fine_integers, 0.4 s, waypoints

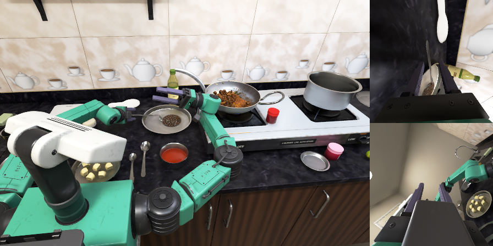R 481 -197 300, -12 94 31, 33 33 -88, 40. L 718 -61 52, 78 -34 -53, 54 -7 84, 38. Camera -240 -209 710, 79 -10 -61, -11 -99 2
48079,-19738,29958,-12168,-3171,-2157,4009,71775,-6055,5175,17278,13334,5880,3807

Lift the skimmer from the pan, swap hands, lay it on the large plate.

48060,-19756,29965,-12169,-3163,-2178,4009,69111,-4880,10543,17331,13389,5837,5386
